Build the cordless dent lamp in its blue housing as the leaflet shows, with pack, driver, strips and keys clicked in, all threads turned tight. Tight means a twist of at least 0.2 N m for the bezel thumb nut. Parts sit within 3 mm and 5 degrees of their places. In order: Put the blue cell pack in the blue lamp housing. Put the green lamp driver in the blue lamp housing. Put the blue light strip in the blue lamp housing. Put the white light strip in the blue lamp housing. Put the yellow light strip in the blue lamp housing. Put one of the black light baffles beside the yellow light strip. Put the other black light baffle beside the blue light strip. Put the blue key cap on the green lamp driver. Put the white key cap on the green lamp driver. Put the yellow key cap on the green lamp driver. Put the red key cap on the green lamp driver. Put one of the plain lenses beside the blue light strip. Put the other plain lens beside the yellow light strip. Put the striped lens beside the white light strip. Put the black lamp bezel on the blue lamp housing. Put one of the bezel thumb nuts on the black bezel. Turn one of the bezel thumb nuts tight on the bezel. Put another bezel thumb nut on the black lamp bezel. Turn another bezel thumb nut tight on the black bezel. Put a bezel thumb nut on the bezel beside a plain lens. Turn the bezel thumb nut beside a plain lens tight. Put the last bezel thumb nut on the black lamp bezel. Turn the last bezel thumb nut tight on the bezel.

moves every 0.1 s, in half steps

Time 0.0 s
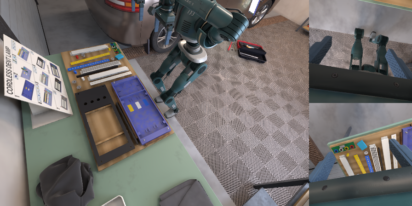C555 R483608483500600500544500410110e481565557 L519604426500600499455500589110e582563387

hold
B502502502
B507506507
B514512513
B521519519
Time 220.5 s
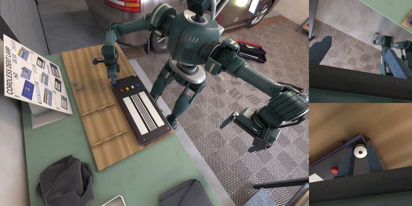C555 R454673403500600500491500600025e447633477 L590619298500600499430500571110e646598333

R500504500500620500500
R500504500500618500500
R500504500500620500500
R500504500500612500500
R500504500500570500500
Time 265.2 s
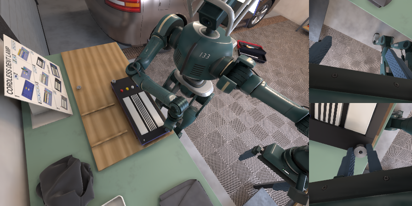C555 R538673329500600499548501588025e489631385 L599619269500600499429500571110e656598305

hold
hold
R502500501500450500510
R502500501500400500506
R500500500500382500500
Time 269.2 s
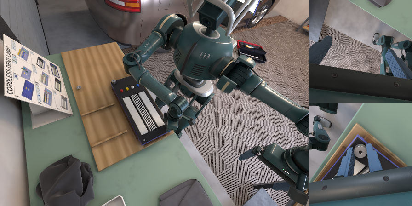C555 R538673329500600499475500403025e486617383 L599619269500600499429500571110e656598305

R500500500500620500500
R500500500498618499500e500520504
R500500500498620499500
R500500500501620498500
R500500500501620498500
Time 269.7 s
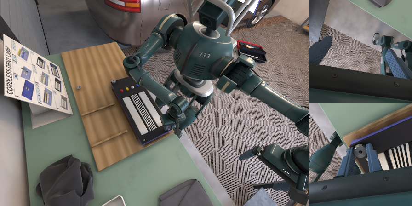C555 R538673329500600499405500469025e486621384 L599619269500600499429500571110e656598305

R500500500500620500500
R500500500500620500500
R500500500500620500500
R500500500500620500500
R500500500500620500500e508524502
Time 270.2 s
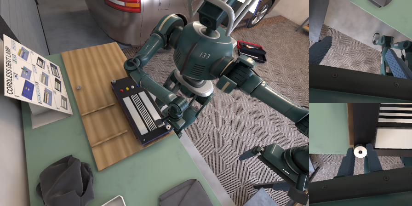C555 R538673329500600499439501579025e487625384 L599619269500600499429500571110e656598305

R500502500500620500500
R500502500500618500500
R500502500500618500500
R500502500500612500500
R502502501500570500500
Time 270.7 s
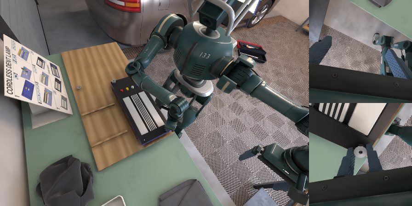C555 R538673329500600500542500591025e489630385 L599619269500600499429500571110e656598305

R502502501500526500500
hold
hold
R500502500500450500510
R500500500500400500506
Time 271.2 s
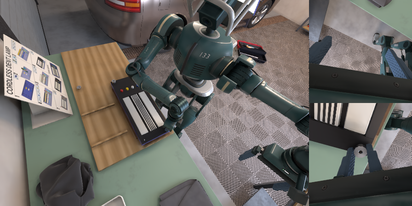C555 R538674329500600499540500592027e489630385 L599619269500600499429500571110e656598305

R500500500500380500500
R500500500500380500500
R500500500500380500500
R500498500500380500500
R500498500500380500500e496488500
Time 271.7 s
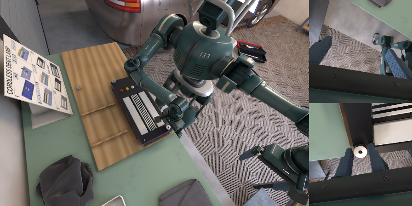C555 R539674329500600499435501576031e487624384 L599619269500600499429500571110e656598305

R500500500500380500500
R500500500500380500500
R498500499500380500500
R500500500500380500500
R500500500500382500500
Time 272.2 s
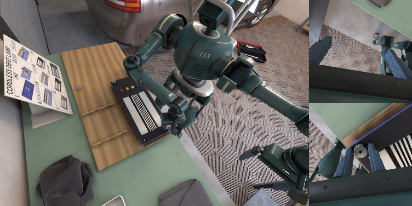C555 R538674329500600499403500475031e486620384 L599619269500600499429500571110e656598305

R500500500500382500500
R500500500500380500500
R498498499500380500500
R500500500500380500500
R500500500500380500500
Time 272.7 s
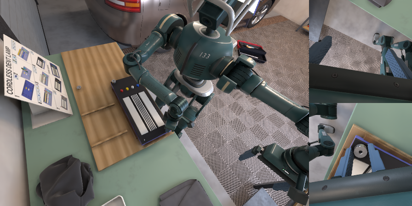C555 R538674329501600499479500402031e486616383 L599619269500600499429500571110e656598305

R500500500500380500500
R500500500500380500500
R500500500500380500500e501498498
R500500500500380500500
R500500500500380500500
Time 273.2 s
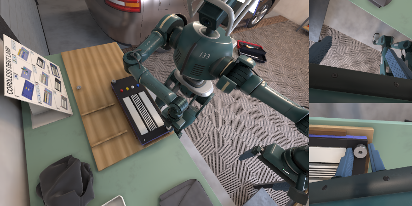C555 R538674329501600499579499439031e486615383 L599619269500600499429500571110e656598305

R500500500499382502500
R500500500499380502500
R500500500500380500500
R500500500502396501490
R498500499500478500500
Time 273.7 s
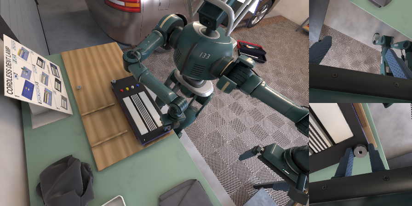C555 R538674329501600499592500540029e486612383 L599619269500600499429500571110e656598305

R500500500500568500500
R500500500500612500500
R500500500500620500500
R500500500500620500500e502516501
R500500500500620500500
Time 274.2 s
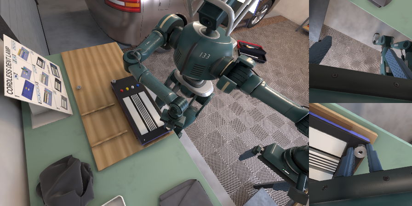C555 R538674329500600499589500454025e486614383 L599619269500600499429500571110e656598305

R500500500498620499500
R500500500498620499500
R500500500501620498500
R500500500501620498500
R500500500500620500500
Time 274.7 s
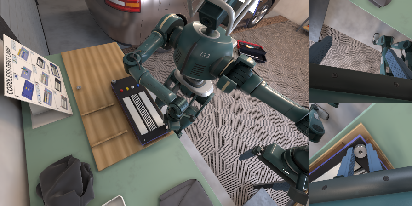C555 R538674329501600500498500400025e486617383 L599619269500600499429500571110e656598305

R500500500500620500500
R500500500500620500500
R500500500500620500500
R500500500500620500500e501516503
R500500500500620500500
